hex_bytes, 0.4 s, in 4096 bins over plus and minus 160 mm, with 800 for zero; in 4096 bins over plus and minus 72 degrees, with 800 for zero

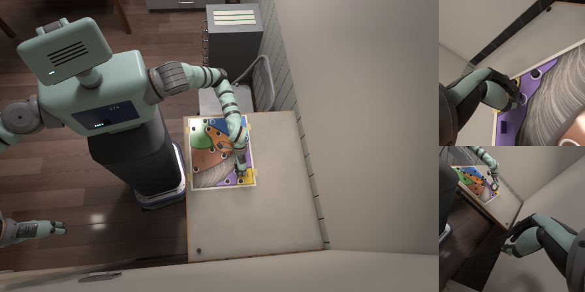R -437 778 40, 1 100 0, 100 -1 4, 15, tips 13 25 105, 18 53 105, 3 54 105. L 130 1108 315, -8 99 -6, -42 2 91, 13, tips 13 -26 104, 20 -53 106, 5 -51 105. Base. Camera 1137, 4 93 36, 100 -4 0

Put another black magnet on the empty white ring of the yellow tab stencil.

800800800800800800CF68008008008008008008008008007FB800872800800800FFF800800800800800800800800800800800800
